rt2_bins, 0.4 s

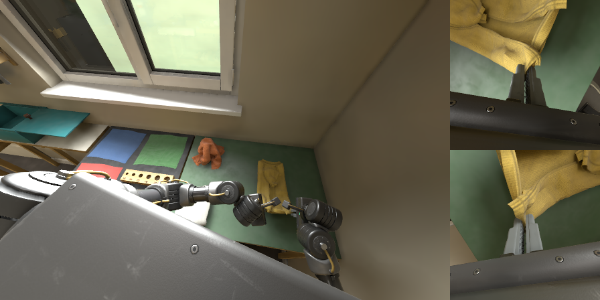R 393 -186 101, 25 9 -96, 93 23 27, 5. L 358 -53 104, 41 -31 -86, -86 -44 -25, 4. Base. Head 22 53. Camera 119 28 787, 56 23 -80, 38 -93 0

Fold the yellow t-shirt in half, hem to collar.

0 156 136 152 121 114 126 255 157 135 152 127 113 130 242 128 128 128 128 128
